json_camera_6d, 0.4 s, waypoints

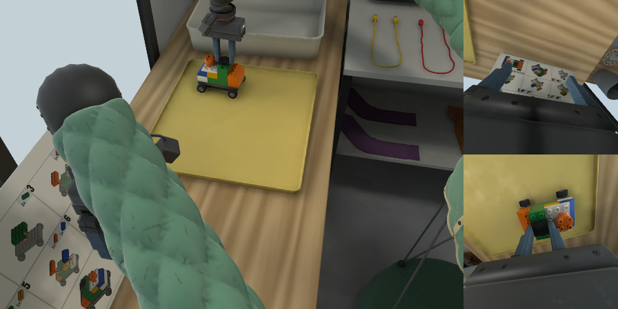R -20 -278 1188, 3 68 73, -95 -21 24, 31. L -158 89 602, 3 69 72, -20 71 -67, 110. Camera 780, -3 -69 -73
{"right": {"position": [-0.020, -0.278, 1.188], "rotation": [-0.314, 0.698, -0.644, -0.949, -0.210, 0.236], "gripper": 0.031}, "left": {"position": [-0.158, 0.089, 0.602], "rotation": [0.980, 0.121, -0.156, -0.195, 0.714, -0.673], "gripper": 0.110}}

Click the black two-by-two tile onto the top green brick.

{"right": {"position": [-0.019, -0.280, 1.185], "rotation": [-0.314, 0.696, -0.645, -0.949, -0.212, 0.234], "gripper": 0.018}, "left": {"position": [-0.157, 0.089, 0.601], "rotation": [0.980, 0.123, -0.155, -0.195, 0.714, -0.673], "gripper": 0.110}}
